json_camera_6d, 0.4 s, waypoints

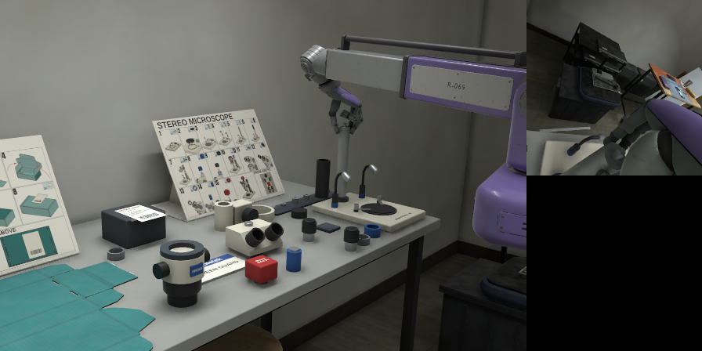R 241 -137 1742, -4 97 25, 97 -3 25, 26, tips 16 26 122, 24 67 123, 6 67 123, -8 28 68, -17 30 60. Base. Camera 530, 3 -97 -24
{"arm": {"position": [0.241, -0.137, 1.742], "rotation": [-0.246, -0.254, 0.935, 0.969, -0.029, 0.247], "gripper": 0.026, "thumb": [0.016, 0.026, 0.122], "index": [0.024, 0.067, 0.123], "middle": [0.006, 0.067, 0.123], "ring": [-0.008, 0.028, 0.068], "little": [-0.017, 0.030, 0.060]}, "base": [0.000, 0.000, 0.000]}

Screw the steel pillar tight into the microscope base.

{"arm": {"position": [0.242, -0.137, 1.741], "rotation": [-0.153, -0.242, 0.958, 0.988, -0.013, 0.155], "gripper": 0.029, "thumb": [0.017, 0.025, 0.122], "index": [0.025, 0.069, 0.123], "middle": [0.006, 0.069, 0.123], "ring": [-0.008, 0.029, 0.070], "little": [-0.016, 0.030, 0.061]}, "base": [0.000, 0.000, 0.000]}
